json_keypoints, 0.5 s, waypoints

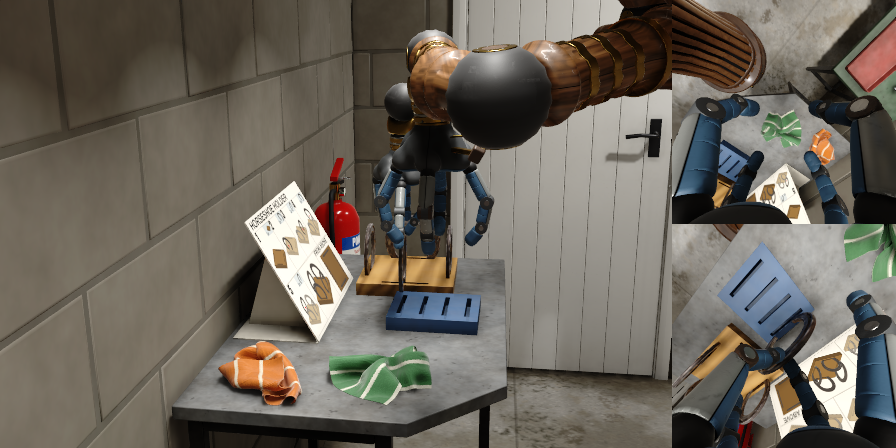R 580 -277 211, 1 0 -100, 100 5 1, 2, tips 0 -11 178, 118 0 176, 0 10 178, -116 0 177. L 470 190 331, -2 2 -100, 5 100 2, 100, tips 0 60 179, 59 0 179, 0 -60 179, -59 0 179. Base. Camera 364 1432 682, 20 -94 -26, -98 -20 -3
{"right": {"points": [578.9, -277.3, 331.0, 568.9, -278.0, 211.0, 590.8, -276.9, 211.1], "thumb": [0.0, -11.0, 177.8], "index": [117.7, 0.0, 176.3], "middle": [-0.2, 10.5, 178.3], "ring": [-115.7, 0.0, 176.6]}, "left": {"points": [472.6, 187.4, 451.2, 473.3, 250.2, 332.6, 467.2, 130.3, 329.9], "thumb": [0.0, 60.0, 178.8], "index": [59.4, 0.0, 179.0], "middle": [0.0, -59.7, 179.2], "ring": [-59.4, 0.0, 179.0]}, "base": [0.0, 0.0, 0.000]}

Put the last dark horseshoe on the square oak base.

{"right": {"points": [580.4, -308.2, 336.0, 571.9, -311.7, 216.0, 590.4, -304.0, 216.1], "thumb": [0.0, 13.7, 160.1], "index": [115.4, 0.0, 176.8], "middle": [-0.2, -25.9, 148.9], "ring": [-116.4, 0.0, 176.1]}, "left": {"points": [472.4, 186.9, 451.3, 473.2, 249.8, 332.7, 467.1, 129.6, 330.0], "thumb": [0.0, 59.7, 178.8], "index": [60.1, 0.0, 179.2], "middle": [0.0, -60.1, 179.2], "ring": [-60.1, 0.0, 179.2]}, "base": [0.3, -0.3, 0.000]}
